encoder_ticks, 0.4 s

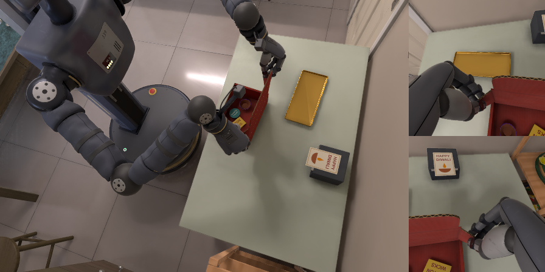R joints 66 27 -51 94 46 -100 89, 614 -112 171, -3 39 -92, 81 -54 -25, 0, tips 15 38 124, 21 51 126, 4 51 125, -13 50 122, -28 49 110. L joints 73 31 -60 91 54 -92 84, 626 121 171, -7 -38 -92, -86 -45 25, 0, tips 15 -40 125, 22 -53 125, 4 -52 126, -13 -50 122, -28 -50 109. Torso joints 535. Base. Camera 737 -380 989, -27 26 -93, 92 36 -16
2803,2354,1463,3122,2567,906,3062,0,15,38,124,21,51,126,4,51,125,-13,50,122,-28,49,110,2874,2404,1367,3082,2666,1006,3007,0,15,-40,125,22,-53,125,4,-52,126,-13,-50,122,-28,-50,109,535,0,0,2048

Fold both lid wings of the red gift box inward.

2813,2323,1454,3116,2569,829,3272,0,17,59,116,20,40,121,4,47,123,-12,46,120,-27,49,110,2877,2374,1368,3086,2659,921,3220,0,17,-61,116,20,-45,121,5,-46,123,-13,-47,121,-28,-51,109,535,0,0,2048
